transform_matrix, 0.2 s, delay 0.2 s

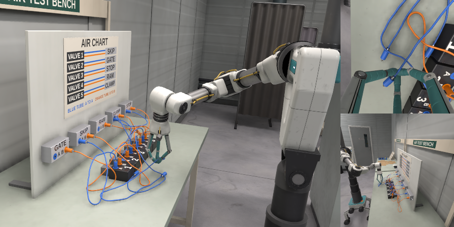R 492 -273 60, 7 -24 -97, 96 -26 13, 0, tips 0 -5 200, 2 2 201, -6 4 201. Base. Camera 183 948 607, 21 -94 -26, -97 -23 7
matrix: 0.279 0.958 0.070 0.492 0.936 -0.255 -0.242 -0.273 -0.214 0.133 -0.968 0.060; gripper: 0.000; thumb: 0.000 -0.005 0.200; index: 0.002 0.002 0.201; middle: -0.006 0.004 0.201
base: 0.000 0.000 0.000

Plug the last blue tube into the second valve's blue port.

matrix: 0.280 0.958 0.054 0.478 0.922 -0.253 -0.294 -0.299 -0.268 0.132 -0.954 0.020; gripper: 0.010; thumb: 0.000 0.007 0.196; index: -0.013 -0.007 0.194; middle: 0.010 -0.006 0.194
